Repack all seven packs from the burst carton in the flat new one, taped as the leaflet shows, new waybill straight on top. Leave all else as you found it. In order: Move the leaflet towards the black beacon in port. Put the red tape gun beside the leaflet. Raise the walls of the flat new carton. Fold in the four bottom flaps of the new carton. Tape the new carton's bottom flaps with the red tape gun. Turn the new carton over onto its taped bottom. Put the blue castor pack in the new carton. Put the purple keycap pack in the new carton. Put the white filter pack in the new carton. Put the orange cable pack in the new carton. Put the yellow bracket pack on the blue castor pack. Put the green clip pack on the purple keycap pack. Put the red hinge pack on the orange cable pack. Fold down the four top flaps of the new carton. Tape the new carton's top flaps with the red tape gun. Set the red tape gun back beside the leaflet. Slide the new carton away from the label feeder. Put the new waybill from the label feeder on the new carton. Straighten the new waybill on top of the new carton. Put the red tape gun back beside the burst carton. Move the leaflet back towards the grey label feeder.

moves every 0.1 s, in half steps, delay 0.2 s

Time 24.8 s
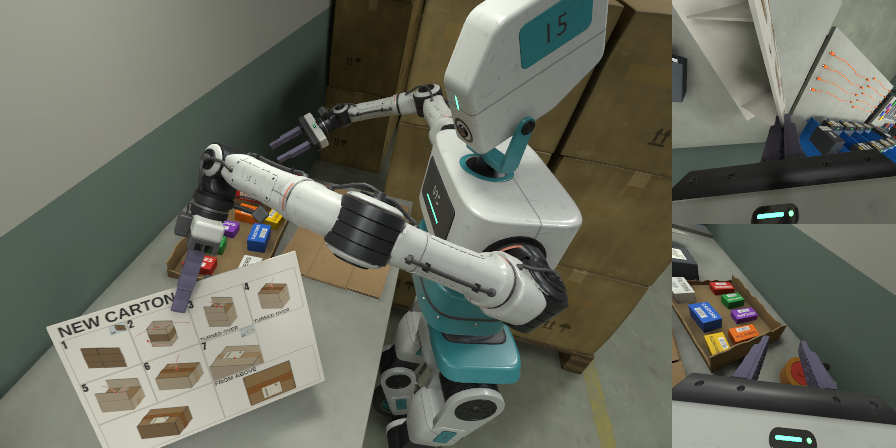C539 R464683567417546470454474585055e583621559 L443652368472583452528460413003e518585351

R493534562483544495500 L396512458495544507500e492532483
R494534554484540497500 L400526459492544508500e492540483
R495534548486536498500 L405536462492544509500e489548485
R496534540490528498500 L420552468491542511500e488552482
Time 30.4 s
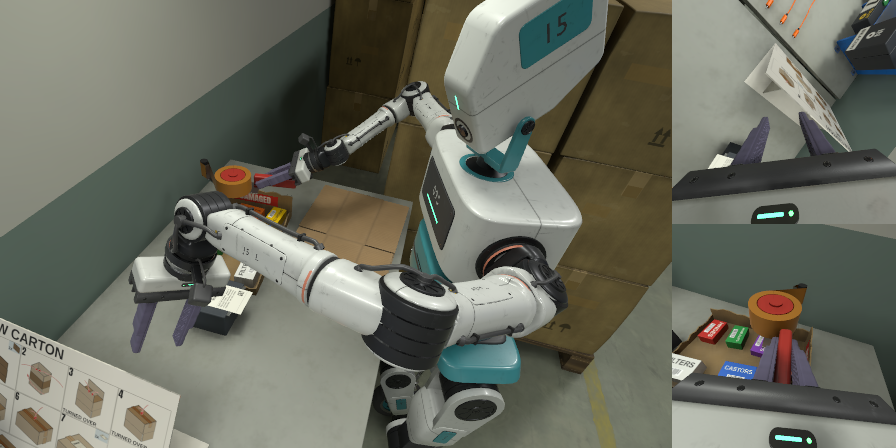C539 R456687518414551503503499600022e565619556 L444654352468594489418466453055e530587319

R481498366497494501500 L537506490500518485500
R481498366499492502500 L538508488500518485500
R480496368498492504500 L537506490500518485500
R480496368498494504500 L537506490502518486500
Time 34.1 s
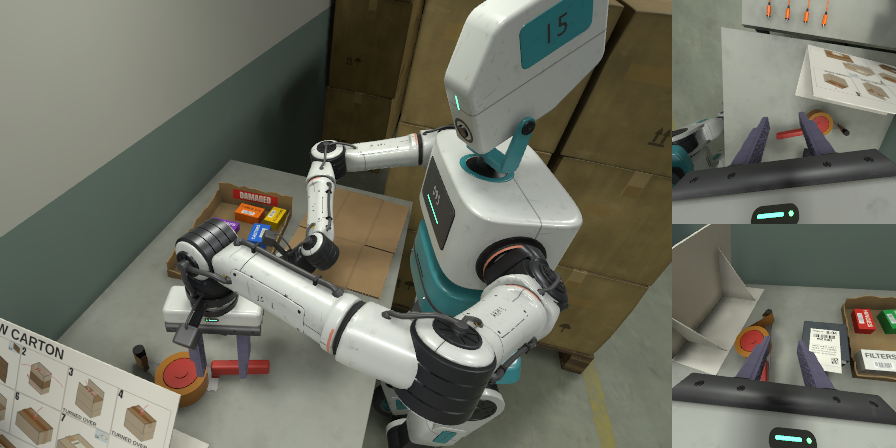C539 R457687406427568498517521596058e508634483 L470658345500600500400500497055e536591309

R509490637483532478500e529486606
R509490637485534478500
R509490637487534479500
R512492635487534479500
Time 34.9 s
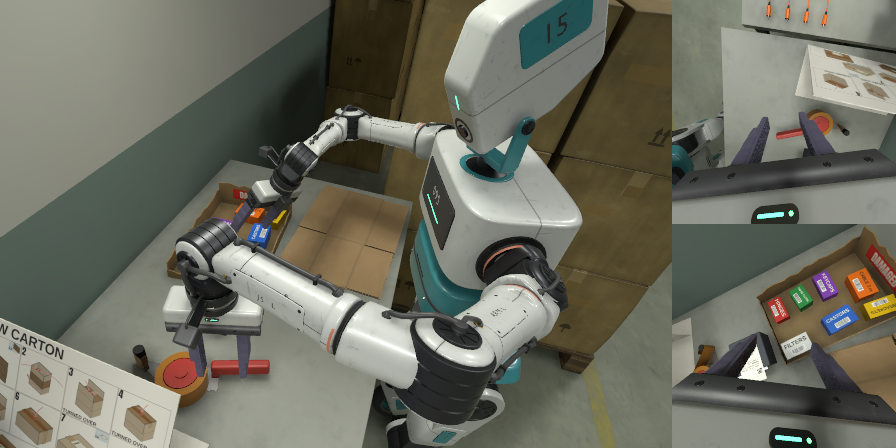C539 R460680465454588508566529569100e523630527 L470658345500600500400500497055e536591309

R508510634494536482500
R508518634495536481500
R509524632497538481500e532490527
R510530630498538484500
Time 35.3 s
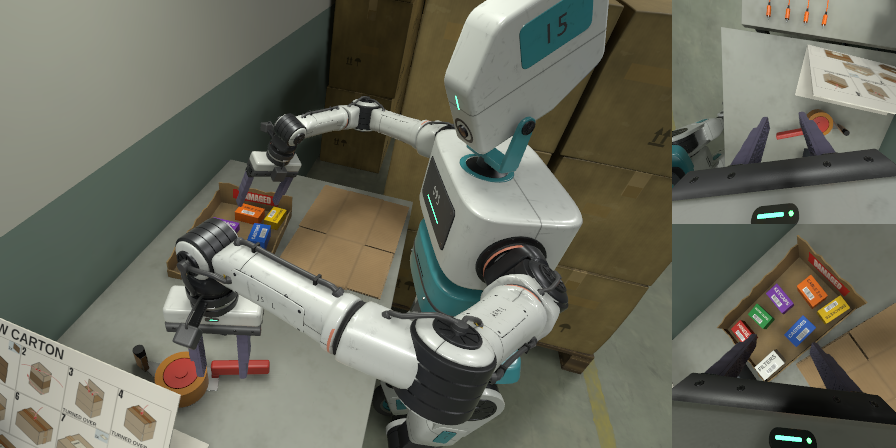C539 R462681495469594513586522546100e534628540 L470658345500600500400500497055e536591309

R508534629500538485500
R507540627503536484500
R507542627504536485500
R508538619506534487500
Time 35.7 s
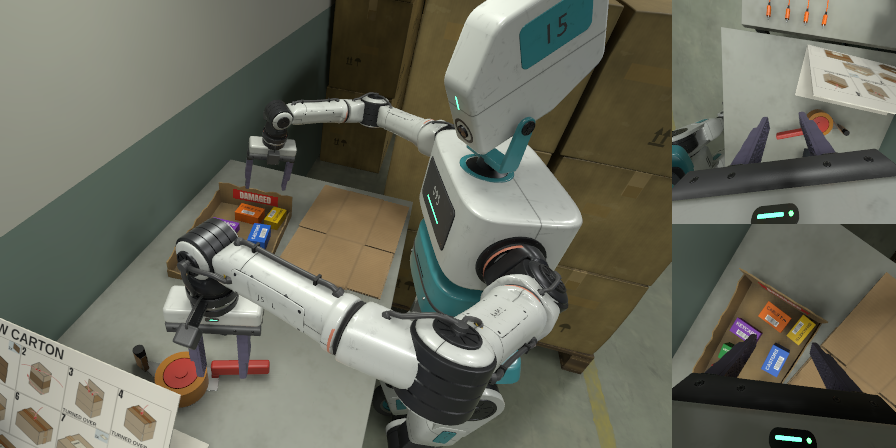C539 R463688524487598517598510519100e540627544 L470658345500600500400500497055e536591309

R506522572503522493500
R501506522
hold
hold
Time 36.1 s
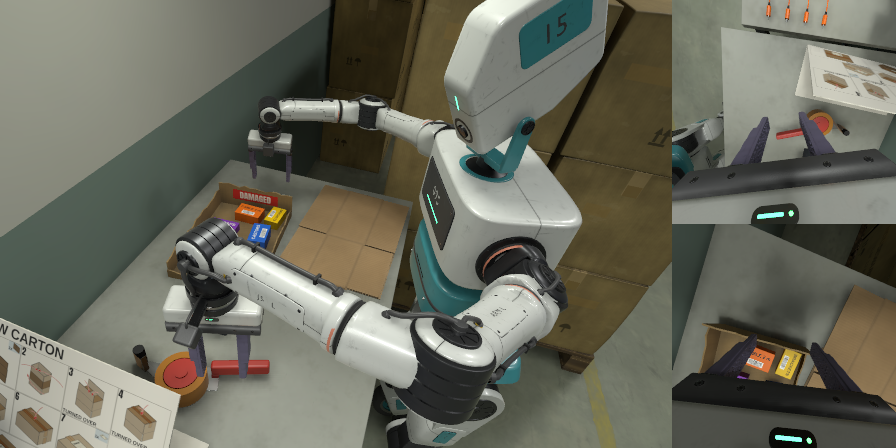C539 R465695547501598520600500496100e539629543 L470658345500600500400500497055e536591309

hold
hold
R498500499
hold
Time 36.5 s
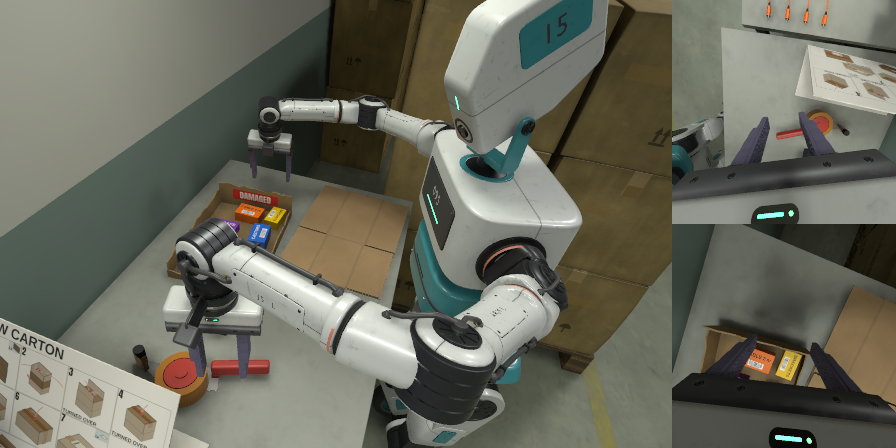C539 R464695547501598520600500496100e539629543 L470658345500600500400500497055e536591309

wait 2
B496500503
B485500511
B470499522
R503496497 B457499532
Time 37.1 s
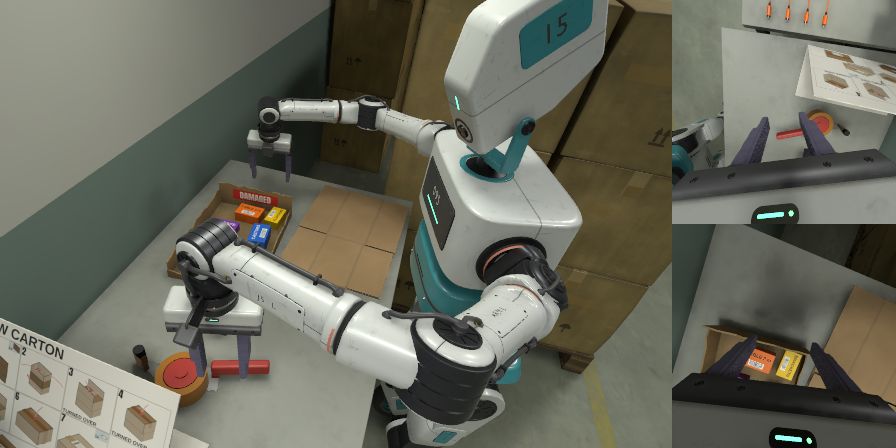C539 R464695547501598520600500496100e539629543 L471658344500600500400500497055e537591309

L507496499 B448498538
L504500497 B444498541
R500500500 B446498540
B453499535
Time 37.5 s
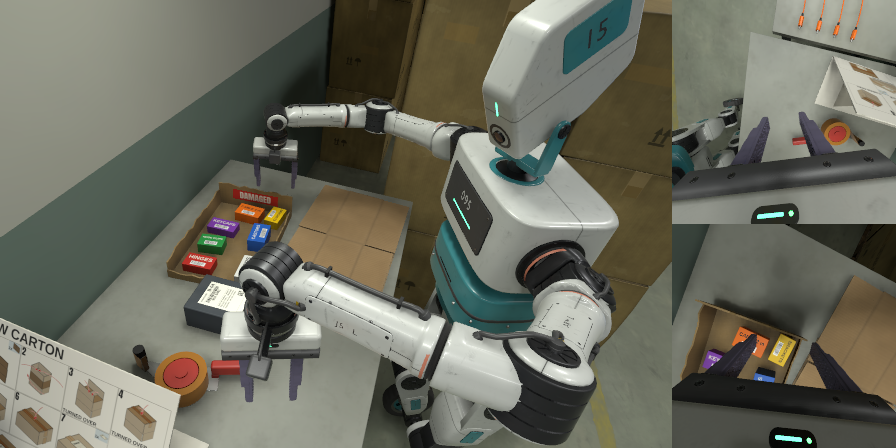C539 R471695535499598520600500505100e545629538 L495658334500600500401500488055e565591305

L497500501 B464499527
B478499517
R498504503 L493502503 B492500504
B499500489
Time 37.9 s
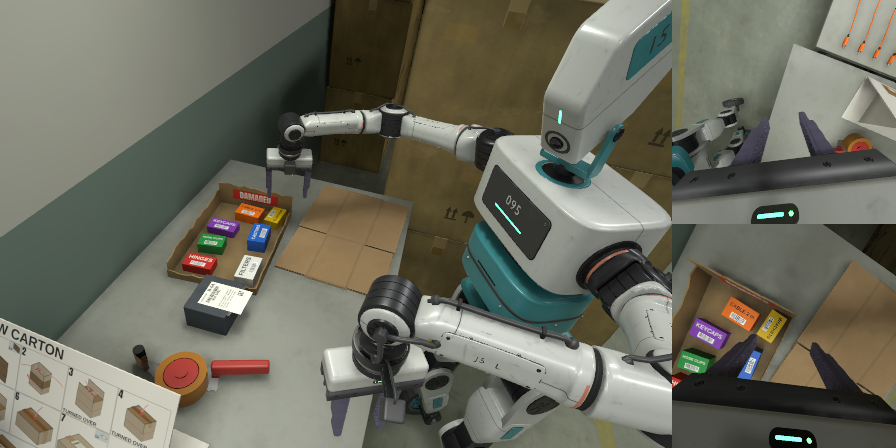C539 R481695522496598520599500516100e554629533 L527658325499600500403499478055e599591303

B498500474
R501500503 B494500460
R504498505 L502496504 B491500448
B489501438
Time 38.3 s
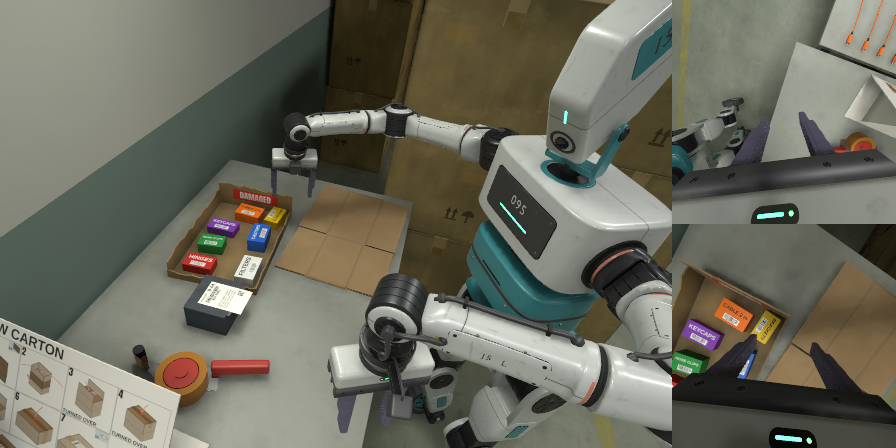C539 R487695530498598521599500512100e564629539 L525659331500600500402500481055e594591307

R502502501 L499500502 B489501432
B489501430
B489501432
B489500438
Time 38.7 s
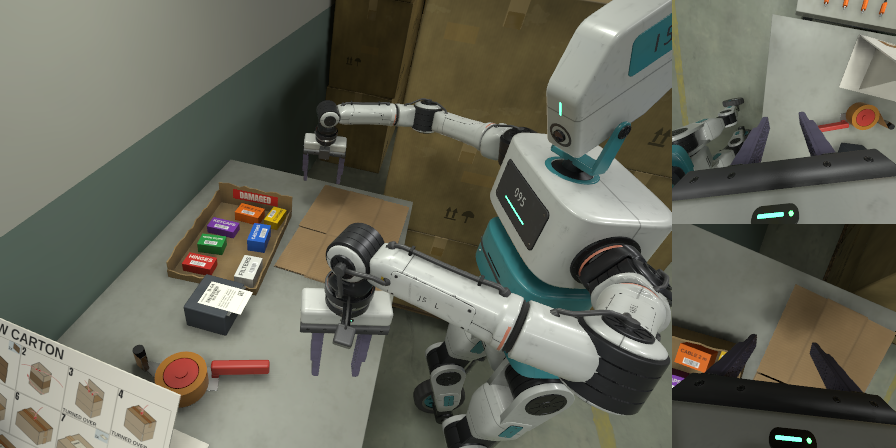C539 R511695555501598521600500495100e585629550 L514658352500600500400500498055e580591316

B491500446
R498500500 B493500458
B496500472
R496498497 B498500487
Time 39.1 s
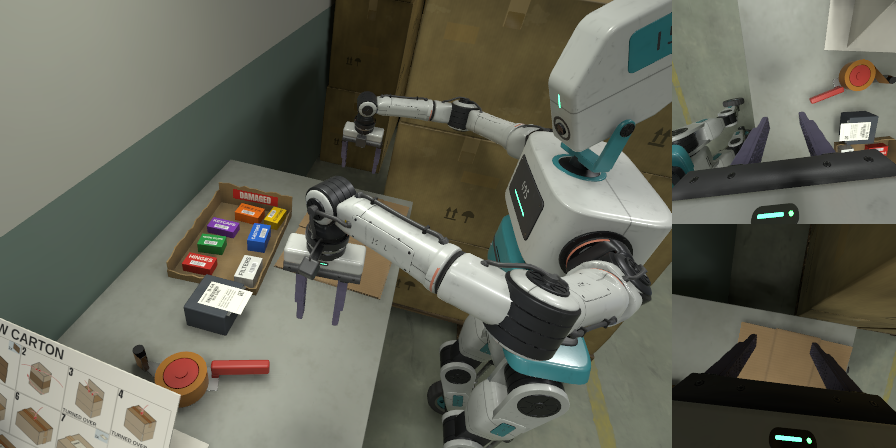C539 R543695578504598520597500476100e614629559 L507658378500600500402500517055e565591330

R496498497 L501502496
hold
hold
R500502500
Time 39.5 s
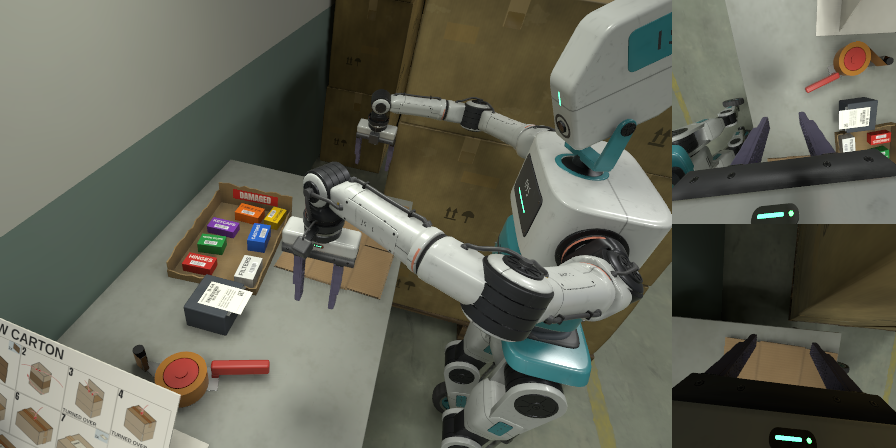C539 R551695583506598519596500471100e622629560 L506658385500600500403500523055e561591334

hold
R500500500
hold
hold
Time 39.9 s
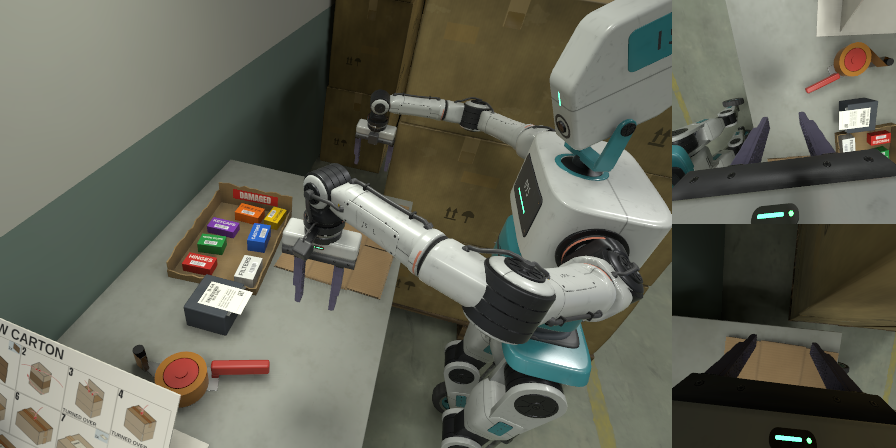C539 R551695582506598520596500471100e622629560 L506658385500600500403500523055e561591334

R504536501 L501514506
R506572501 L502530510
R506588503500502500500 L504536515
R506584503 L504534515
R504582501 L504534515
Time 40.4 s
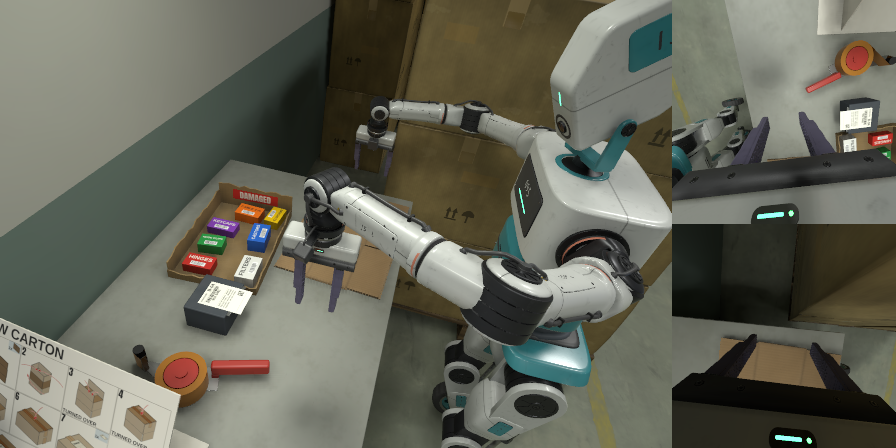C539 R552703582506598520596500471100e622632559 L506662386500600500403500522055e560592334

R502576498 L504534513
R500564498 L502536512
R500546498 L502536512
R496524487 L504534513e493506509
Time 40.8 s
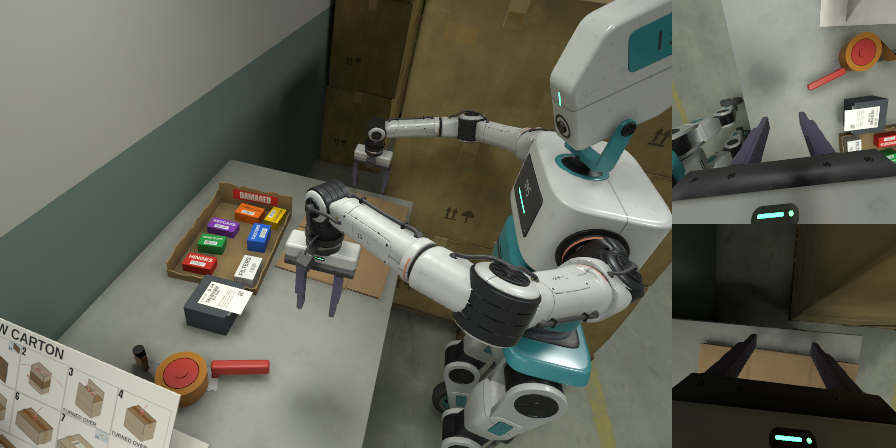C539 R553721583506598519595500470100e621638557 L507669389500600500403500522055e559595335

R492506473 L504534513e495504509
R485500451500498500500 L502534512
R482500435e489500494 L502534512
R480500428500496500500e485498494 L502534512
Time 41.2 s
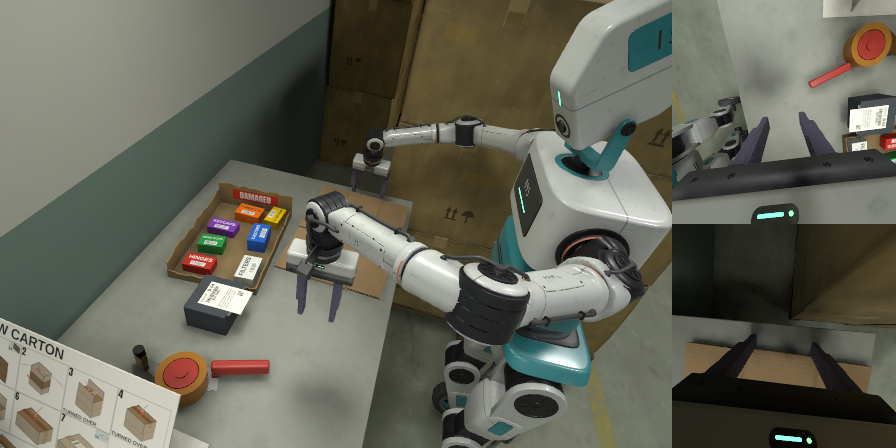C539 R552728580506598520595500470100e620641556 L508677392500600500403500523055e557597337

R480500428 L504536513
R482500429500498500500 L504536513
R483500427500496498500 L502534512
R483500427 L502534510
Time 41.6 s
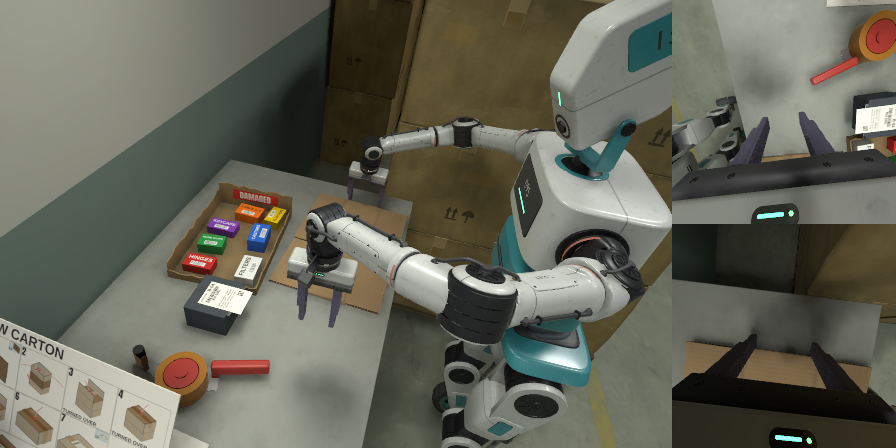C539 R548728565505598520596501472100e617642554 L508685395500600500403500522055e555600339

R481500426498498500500 L502534510
R482500429498498500500 L502536510
R484500429500496500500 L501536508
R485502427500496500500 L501536508
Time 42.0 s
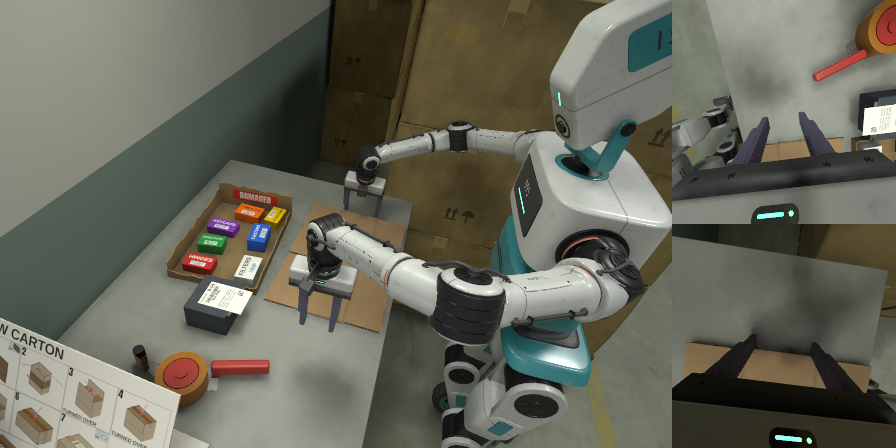C539 R544727547505598520597500474100e611645549 L509694398500600500403500523055e553605341

R484502429 L503534509e494510511
R488500444498498500500 L503536509e494508513
R492498460 L501536506
R498490488494498501500 L501536504
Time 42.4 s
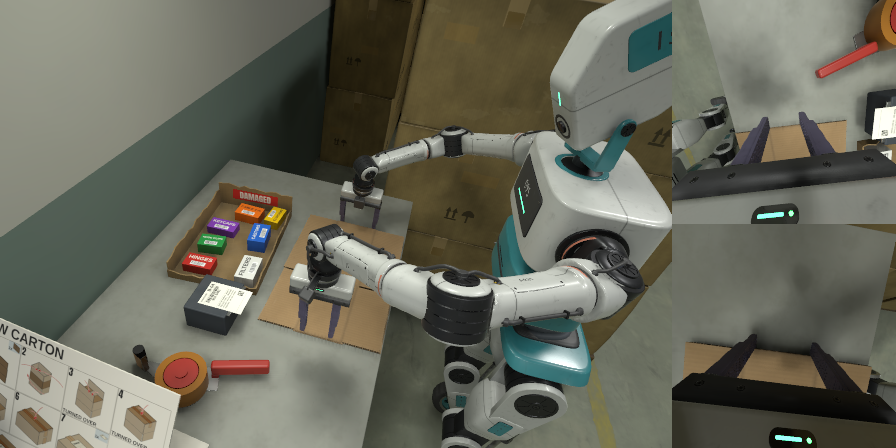C539 R541728533505598521597500476100e606646545 L509701399500600500403500522055e552607343

R501478508487498504460 L502536502
R504452517475500506460 L500536502
R502434510467500507460e538468540 L500534500
R499454506477500507500e524476526 L500522500500502500500
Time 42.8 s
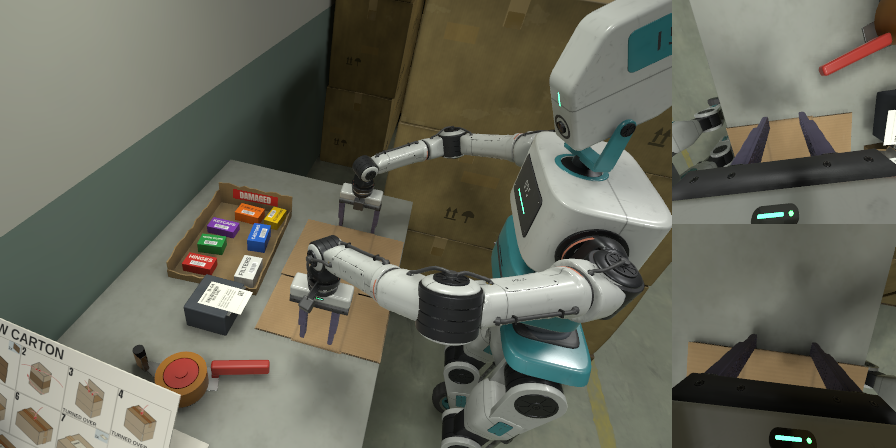C539 R540725529504599516597500477100e607646546 L510709400500600500403500523055e551611345

R500484502491500503474
hold
hold
hold
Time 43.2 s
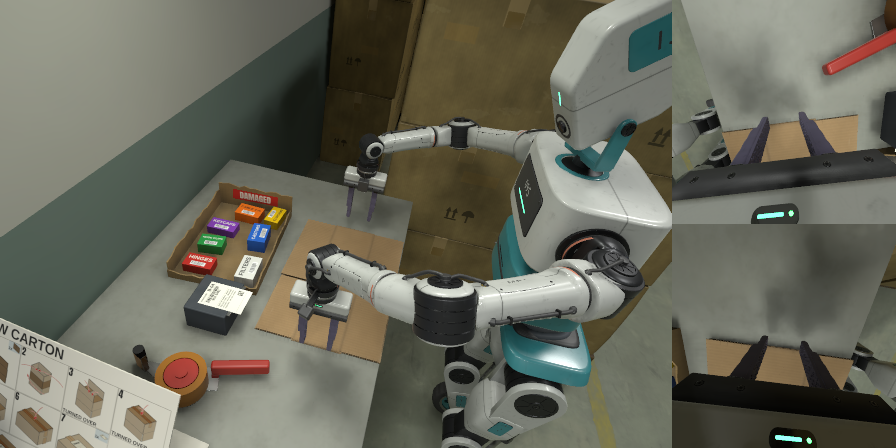C539 R540716530500600499597500477059e613641552 L510714400500600500403500523055e550613346

hold
hold
R499516496 L499516504
R499530494 L499534510
R499536494502502498500 L499542510
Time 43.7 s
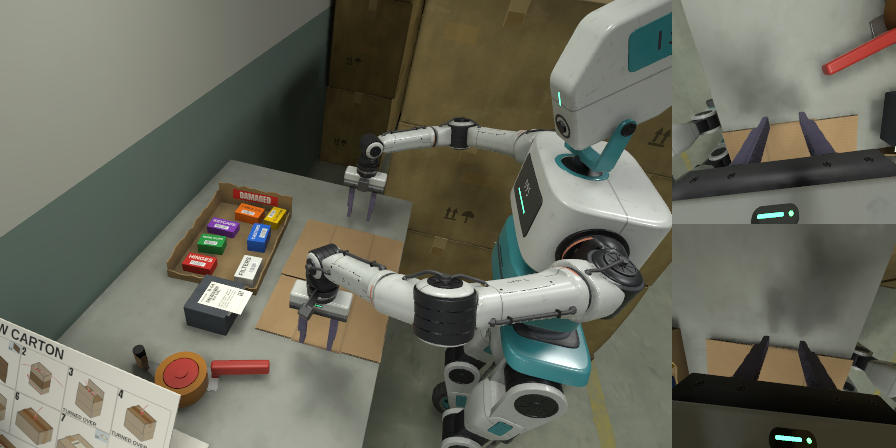C539 R540716530500600500597500477055e613641552 L510713400500600500403500523055e550613346

R499534496 L497540508
R499530496 L499536506
R500526498 L499532504
R500520500 L500526502e499512508
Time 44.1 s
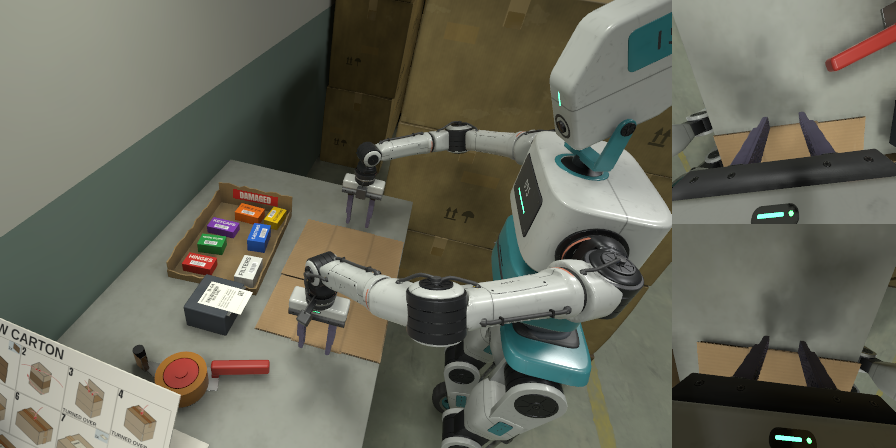C539 R540724529501600501597500476055e611645549 L509723402500600500403500523055e549620350

R498516498 L502520502e499504508
R498510490 L502512510
R496502483 L503506519
R493500477 L507502523
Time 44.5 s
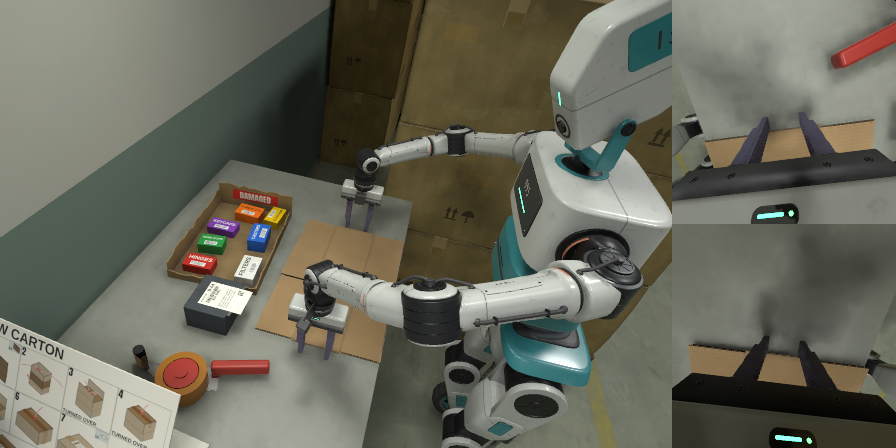C539 R540728529500600501597500476055e611646548 L509728403500600500403500523055e548621352

R494498475 L506500525
R492494471496500501500 L508500529
R491486466 L509500532
R489474466
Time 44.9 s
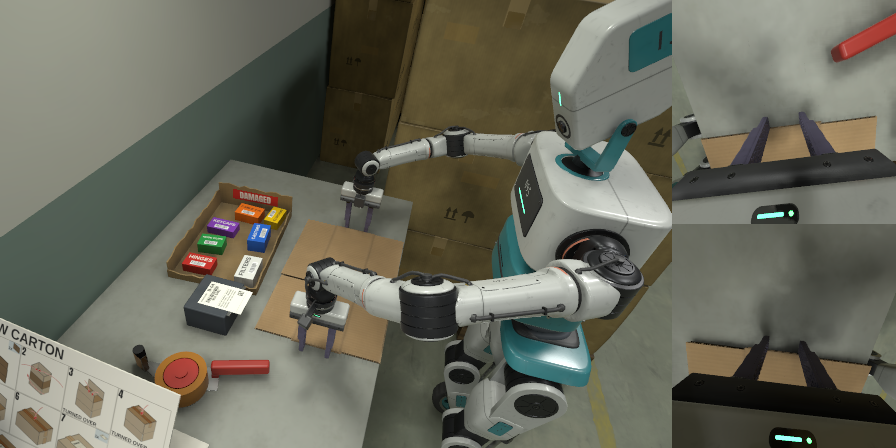C539 R540728527501600503597500476055e610647547 L510728405500600497403500524055e548622355

R489466468
R491460468 L508500527
R492454471 L506500525
R492444473 L507500521
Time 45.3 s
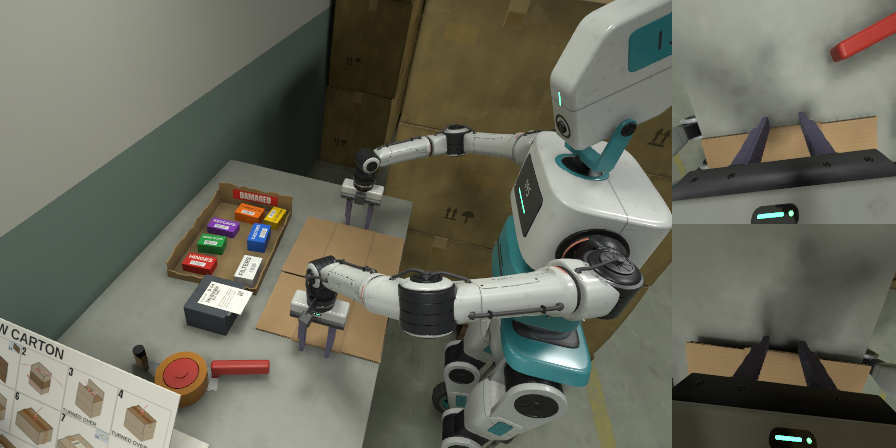C539 R540724527501600504597500476055e609645548 L510728405499600496403500523055e548622356

R492434473 L505500519
R491426466e489470504 L505500519
R490420460496500501500 L505500519
R487420454502500500500 L505500521508500499500
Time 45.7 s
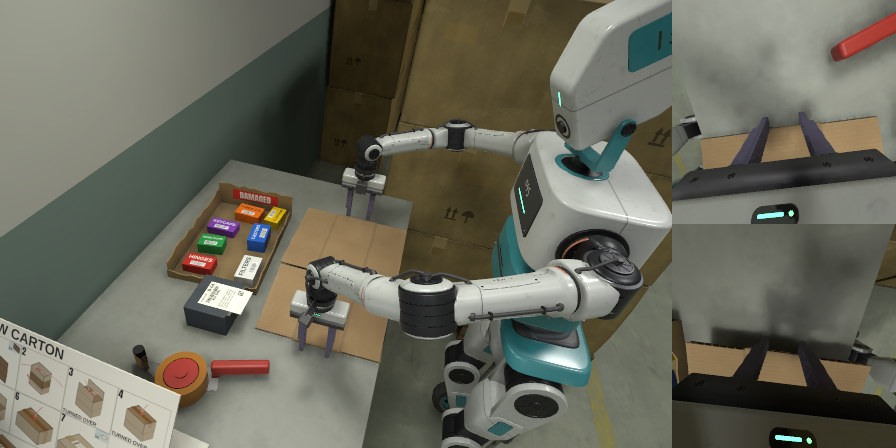C539 R539712525501600502597499476055e609642549 L510728405500600497403500524055e548622355

R486422447508500499500 L505498521512500498500
R483428439517500496500 L506498525521500495500
R482436431521500495500e429458445 L508496526527500492500
R481448424523500493500e429440437 L508496527532500491500
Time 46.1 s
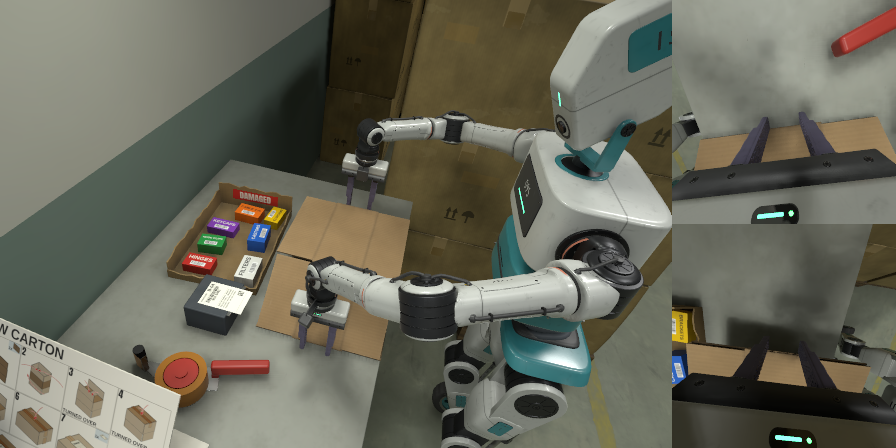C539 R537695517502600506597500476055e603635547 L510728407500600500403500523055e548623354

R481460422523500493500e430428427 L508496529531500493500
R480474420523500493500e434428415 L508496529533500493500
R478486418521500495500e444436405 L508496529534500491500
R478500418512500498500e457458411 L508496529540500490500
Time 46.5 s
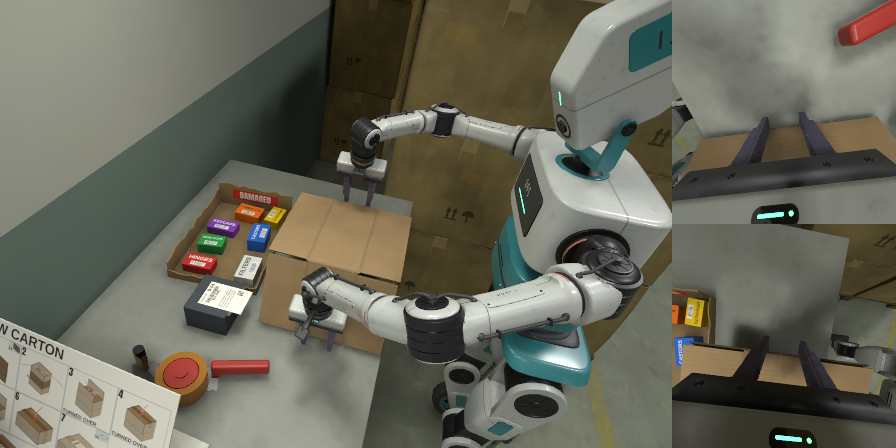C539 R533683502506597524597500476055e588623533 L511728411505598520403500523055e550626347

R479512422502500500500 L508494529546500487500
R481524426490500502500 L506494525553500486500
R480534428481500505500 L505496523557500486500
R482540433474500508500 L504496515555500486500e526568500
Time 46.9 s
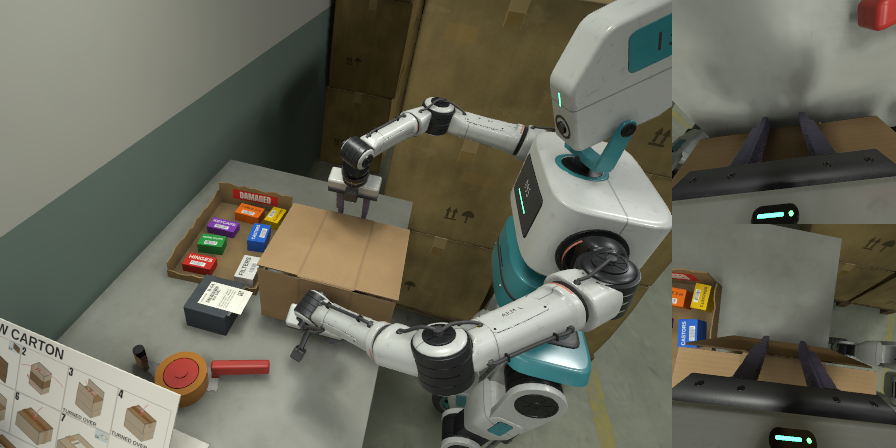C539 R529682484508594533597500476055e578614514 L513727416512588546403500524055e555634340

R483540439473500508500 L503496509548500487500e520564517
R489526464481500505500 L501496506531500493500
hold
hold
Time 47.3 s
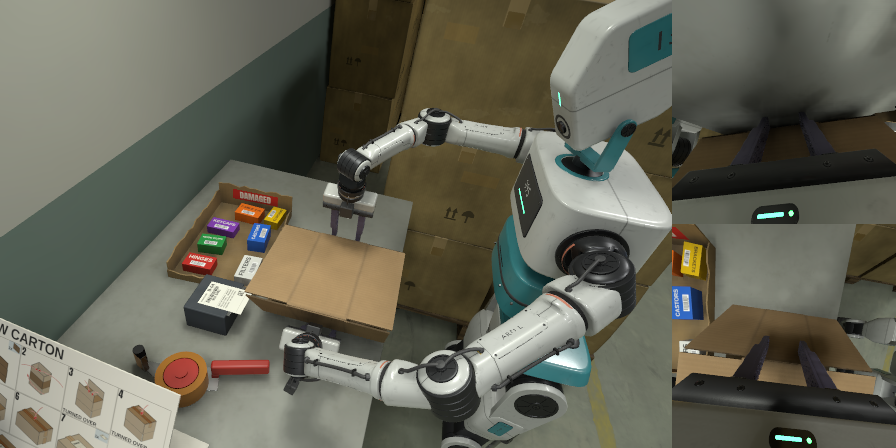C539 R525690469505598517597500476055e576620510 L513726419519561577403500524055e560649339

R501498504498500502505 L500500498500500502505
R505492521483492508500 L494504475509504509500
R510484540468486513509 L487502450517508519511e519528493
R514482555461482518500 L489490450519508523500e523526483
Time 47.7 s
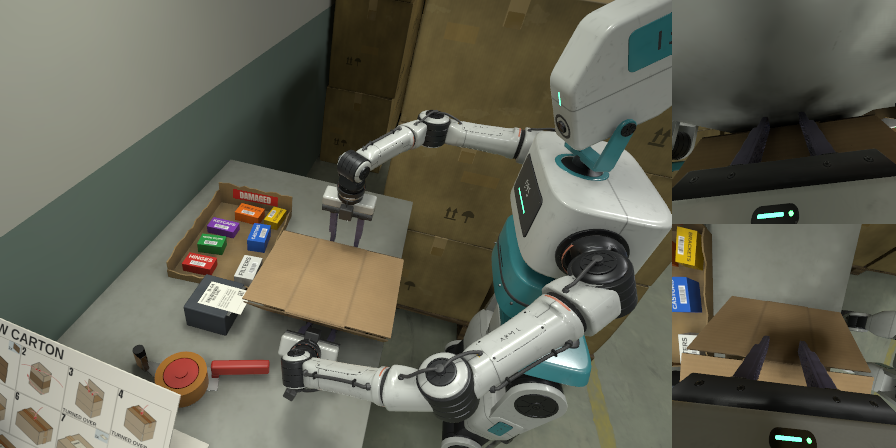C539 R525691468502599512597500477055e578621516 L513726419519556580403498524055e562652340

R516486555459482520505 L492476462517508525506e522512475
R516492555461482520500 L495460479518508525500
R514496557463482521504 L499452492518506525506
R514502557462482523500 L500450502518506525500
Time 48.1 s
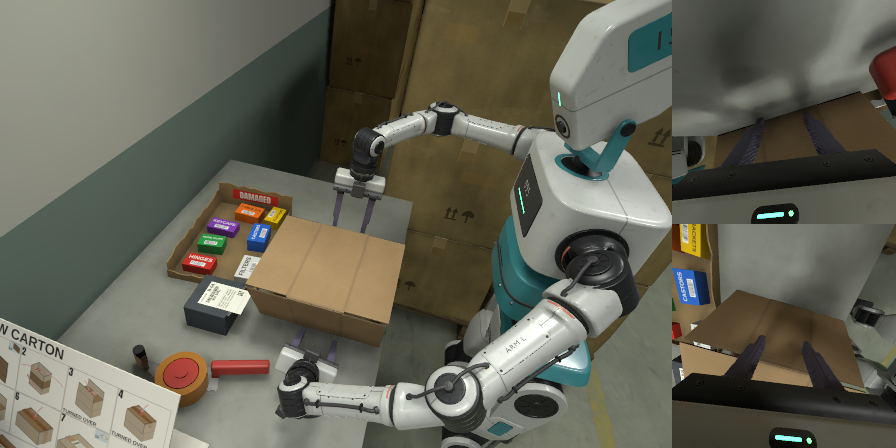C539 R528688478490598486599508488069e591624538 L511723411516547587406481528072e565656337

R514506555464484525505e598528561 L502450510520506525506e521510481
R512510544464484525500e588526546 L505452521520504525500e522516485
R508512529464484527504 L506458525521502523505e522518487
R504514515465486529500 L507462523520502525500e521522493
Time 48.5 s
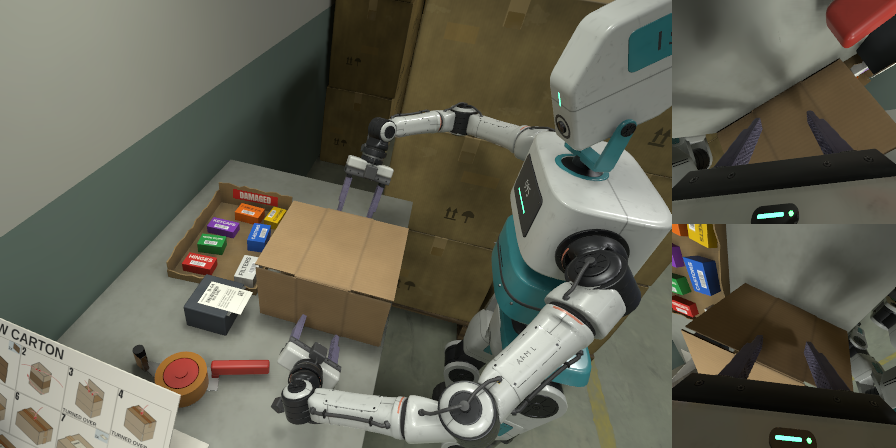C539 R531688491478587457597523497078e612631555 L511712411512537592413459528084e570657331

R500514502467486529504 L505466519518502525506e525526498
R499522496467488529500 L505480519518502525500e523532508
R499532492465488531505 L506494517517500523500e520536515
R498536490467490533500 L502500510510500514500e516528515
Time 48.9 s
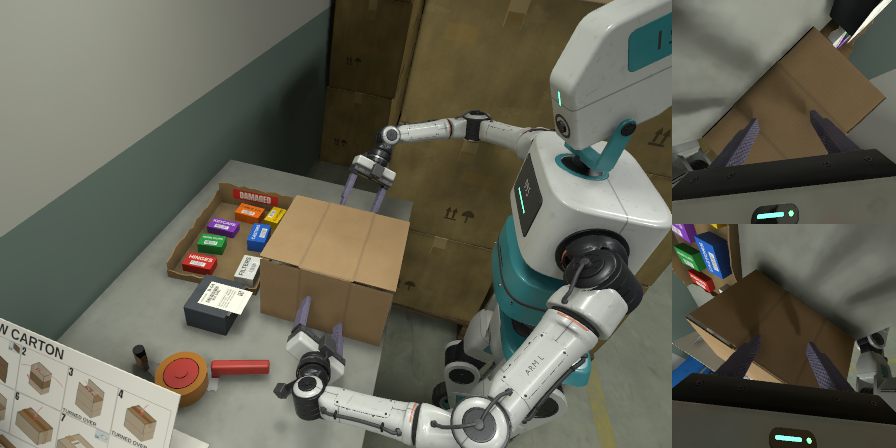C539 R532690495468566432591542498086e626639559 L512703416507526596424439522095e575661329

R498536488467490533504 L501500506505500505500
R496536487469492534500e499588451 L499502504
R496534487471494532500e495590441 L501502504500500500500
R500524490481498519500
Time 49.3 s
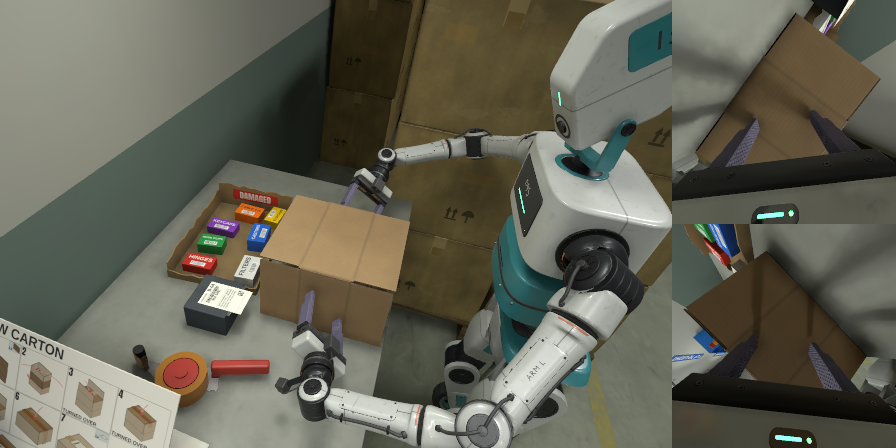C539 R531698493461537416579561491095e630653554 L513702419505518598431429517095e578667332

hold
hold
hold
R500500490 L499500504500502500500
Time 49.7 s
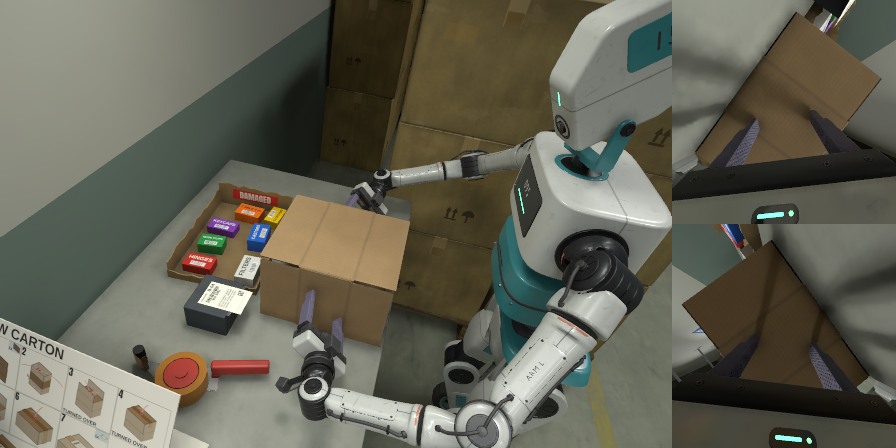C539 R531703491459518411569571483095e629666546 L513702419505518598431429517095e578667332

R499498480500502500500e509510493 L499498508
R501492482e511510494 L499492510500502500500
R500480486498500498500e504502499 L502478510501502496500
R498452488493496481500 L503452509499502478500
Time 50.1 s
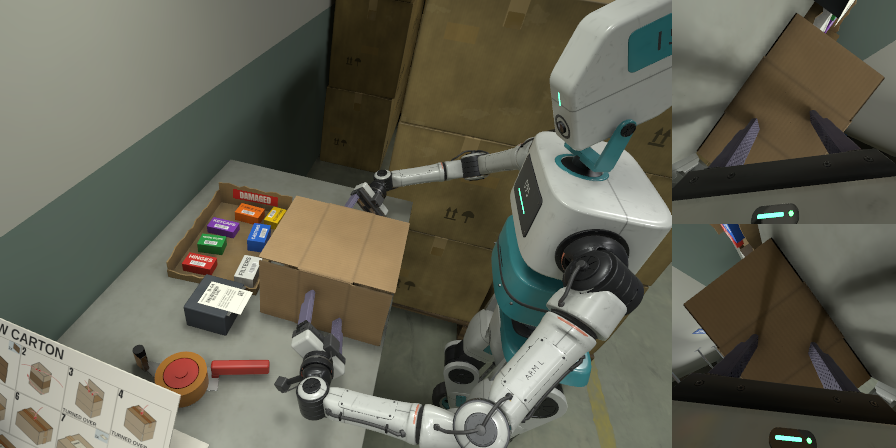C539 R531703490458519411569570482095e630666546 L513702419506519598431429517095e577667332

R498426486485494463500 L503426509496504459500
R496424483481494455500 L503422507493504450500
R497434479479494452500 L504432503494504446500
R495442477479496450500 L504444501494502446500
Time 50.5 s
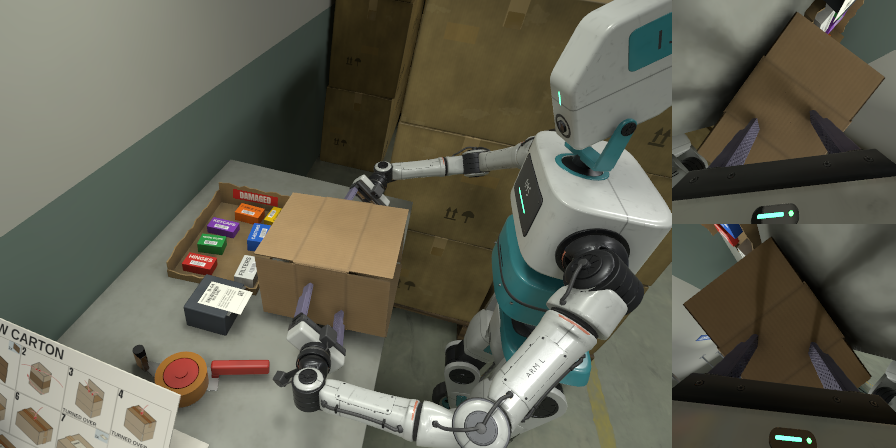C539 R530693489462520410578559480095e630663548 L512693419510520598422441520095e575662330

R495450477479496452500e469476503 L502450500494500446500
R496458475479496452500 L502456500496500447500
R494466475479498452500 L500464498496500449500e483482508
R494476475479498452500e474502486 L502476498496498449500
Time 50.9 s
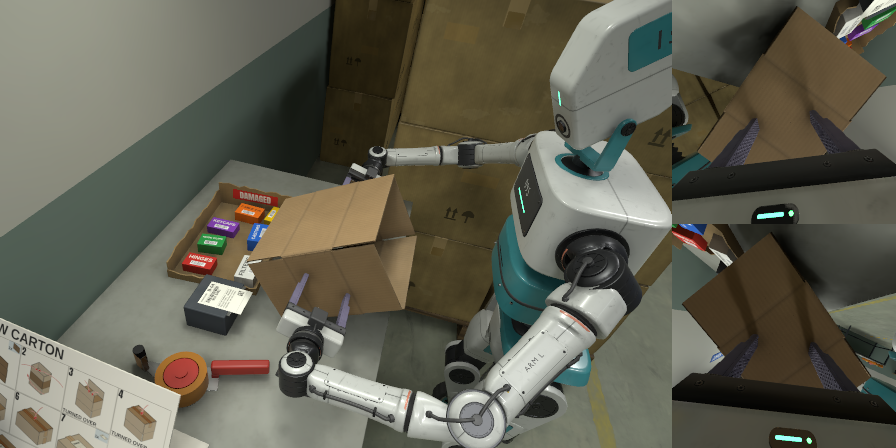C539 R530680487473518406595518476095e622656550 L512680416521519596405482524095e569655330

R496484475481498453500e474510482 L502484498496496449500e494504511
R496492475481500453500e479512481 L500492498496496447500
R496500475481500453500e483518477 L500502500494496446500
R495512477481502451500e485522476 L502512502494496448500e499518518
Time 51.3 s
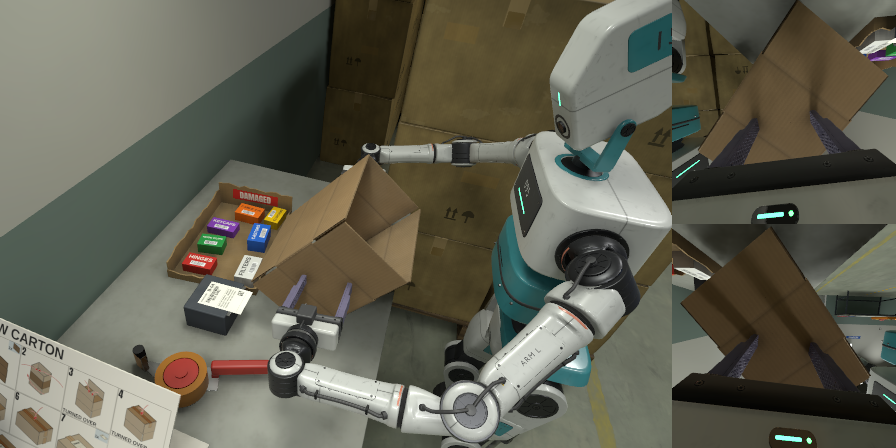C539 R529676485479514403596484477095e618656548 L512675414525514596404516523095e567654332

R495520479481502451500e488526472 L502520502494494448500
R497528481481502451500 L501528504494494448500
R498532484483504455500 L501534506493494452500e501522520
R500530486490502472500e497522479 L502532510495496469500e503522523
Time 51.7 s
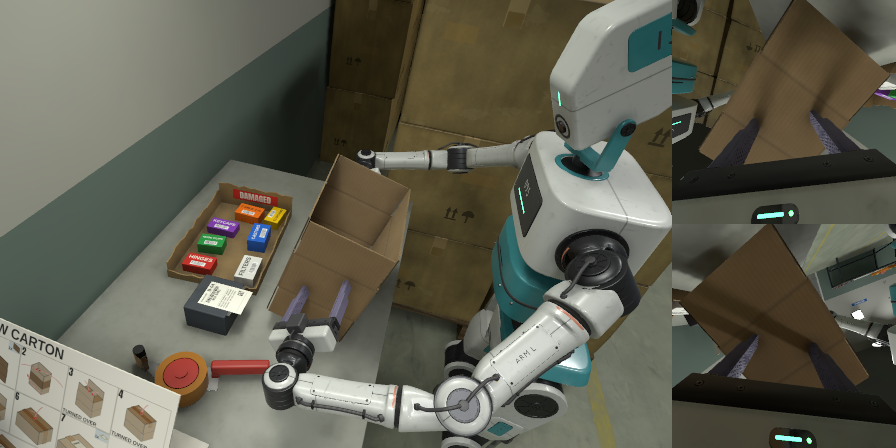C539 R528678482481508402583447480095e615660543 L512678412527507596417552520095e566656335

R500524488e495520479 L502526510
R500516488 L502518510
R500512490 L501514508
R500504500 L498508498
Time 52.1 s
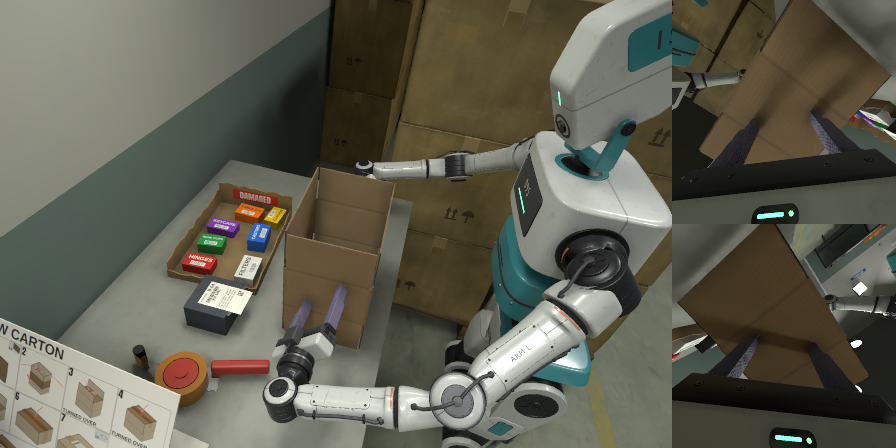C539 R528684482481504402569429484095e614664539 L512684412526503597431571516095e566660340

R504502513 L496506485
R506502525 L494502475
R508500527 L492500473
R504500517 L496500483
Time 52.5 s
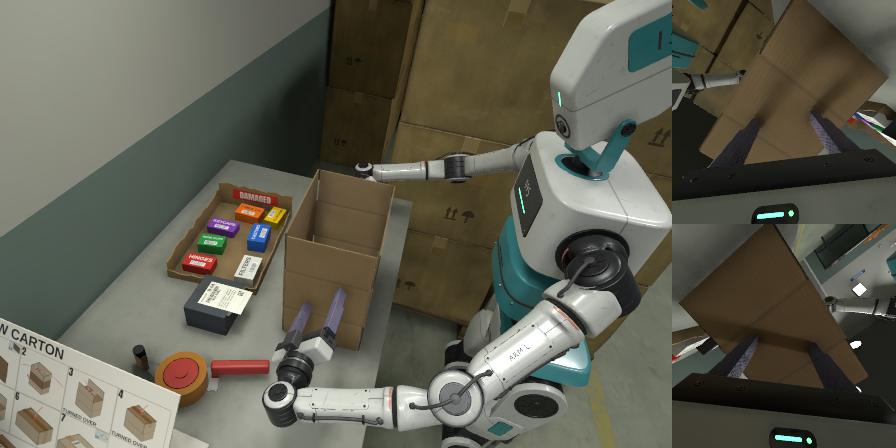C539 R528686483481504402569429484095e613664538 L512686410526503597431571516095e566660341

hold
R500500500
hold
hold
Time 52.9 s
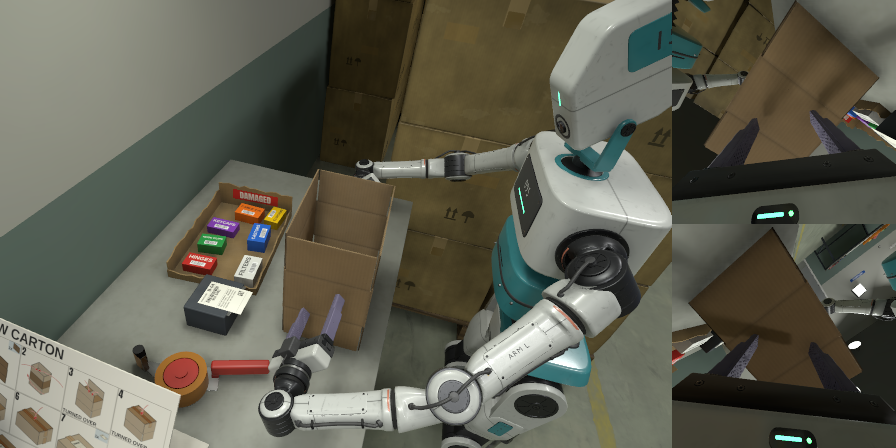C539 R529686487481504402569430484095e613664539 L511686406526504597431571515095e565659341

hold
hold
R502500500
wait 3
R500488510502500502461 L496474489494500523533
R501476520503500507500 L493448479487502549500
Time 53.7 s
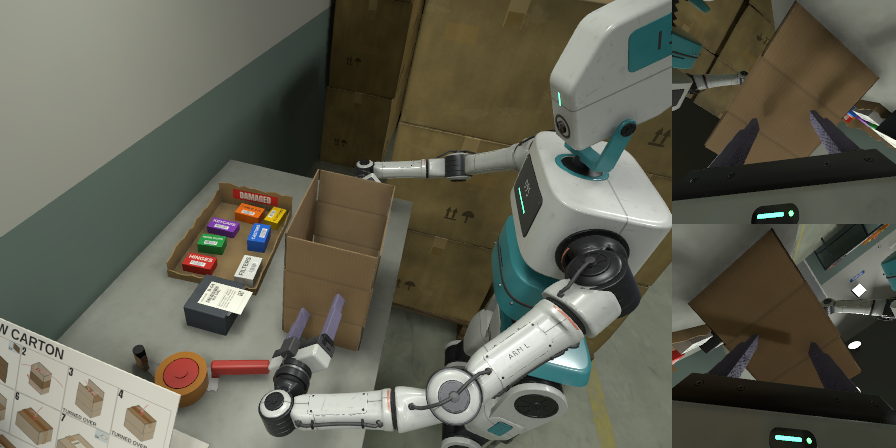C539 R530686487481504402569430484095e614664539 L511686406526504597431571515095e565659341

R501470518506500511500 L494438483481504562500
R498470512508500515500 L497442495478508565500e515454440
R495470507509500520500 L498444502478512567500e507450453
R495470507509500520500 L498444502478516567500
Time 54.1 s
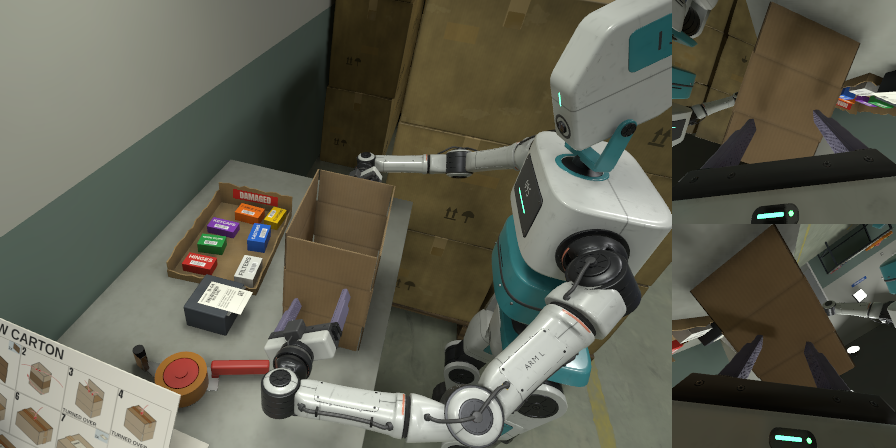C539 R530681490481506402573435482067e615662541 L510675404523524594410543511119e568654330

R495468505509498520500 L498442502476522565500
R495468503509498520500 L498442502475524561500
R493468503509498520500 L497444504473528559500
R493470503511498520500 L497444506473532559500
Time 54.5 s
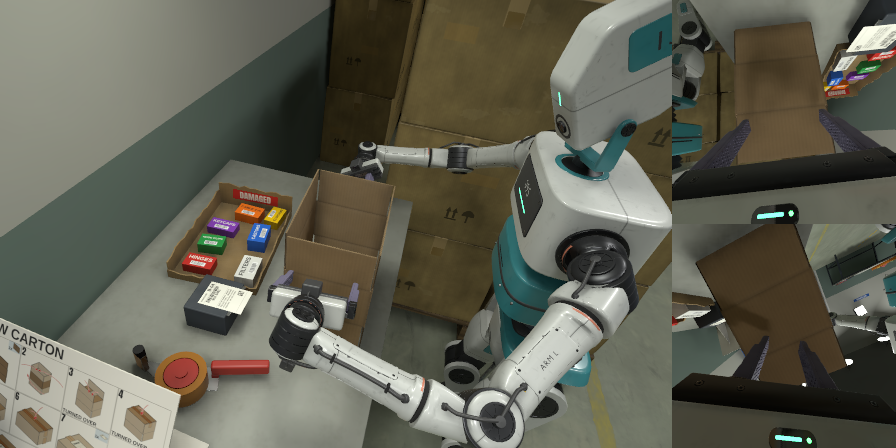C539 R528673491480510402584450478056e616659544 L509661404515554583403492523128e568641322

R494470501511498520500e498482512 L497442508472536554500
R494470501509498518500e498482512 L499444510470538552500
R494468501509498518500 L500446516468542550500
R492468501509498520500 L499448522467544546500
